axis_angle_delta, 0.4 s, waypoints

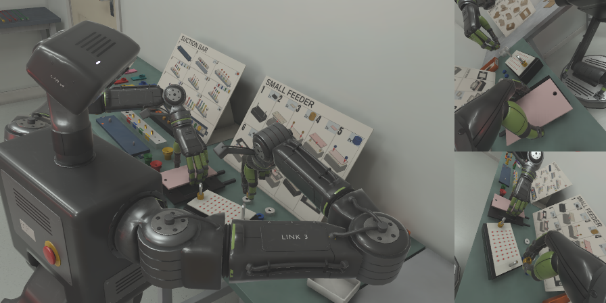R 409 -90 937, 2 1 -100, 65 76 2, 9, tips 15 33 124, 24 56 126, 7 59 125, -10 42 56, -22 42 51. L 451 179 844, -5 0 -100, 24 97 -1, 80, tips 15 -1 125, 21 -95 125, 4 -96 126, -12 -96 122, -27 -91 108. Base. Camera -315 -624 1563, 66 56 -50, 67 -74 5

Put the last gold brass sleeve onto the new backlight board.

right position: -0.5 -0.4 -1.0; rotation: -0.04 0.15 -0.99 3.7; gripper: 0.0; thumb: 0.1 1.0 -0.3; index: -0.1 -0.6 -0.3; middle: -0.1 -0.4 -0.2; ring: 0.0 0.0 0.0; little: 0.0 0.0 0.0
left position: 0.1 0.0 0.0; gripper: 6.5; thumb: 0.0 -1.2 0.0; index: 0.0 0.7 0.1; middle: 0.0 0.4 0.0; ring: 0.0 0.2 0.0; little: 0.0 0.0 0.0
base: 0.0 0.0 0.0
